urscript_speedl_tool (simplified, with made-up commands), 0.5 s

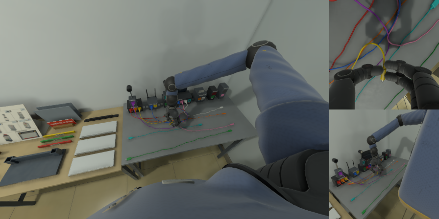R 59 756 485, 5 99 -9, 71 -10 -69, 1, tips 0 -13 158, 15 9 160, -15 12 160. Base. Head -12 50. Camera 1614, 0 77 64, 100 0 0

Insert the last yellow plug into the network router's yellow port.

speedl(in_tool([-0.010, -0.107, -0.012, -0.02, -0.15, 1.29]), a=5)
rq_move(255)
set_thumb([0.000, 0.000, 0.000])
set_index([0.000, 0.000, 0.000])
set_middle([0.000, 0.000, 0.000])
set_base([0.000, 0.000, 0.000])
set_head([0.00, 0.00])
